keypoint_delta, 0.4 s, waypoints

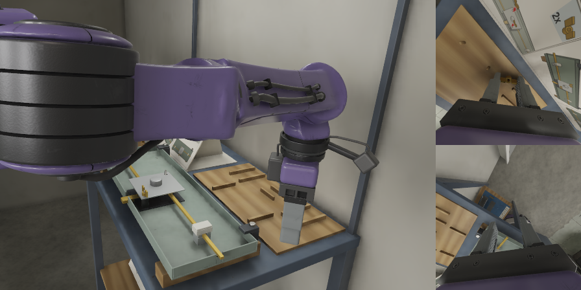R 133 311 469, 0 100 0, -27 0 -96, 49. L -261 457 1224, 0 100 0, 93 0 -36, 35. Base. Camera 483, 2 36 93, 100 -5 0

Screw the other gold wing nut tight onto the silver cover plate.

R500500500 L500486500468500513533500488 B500500500
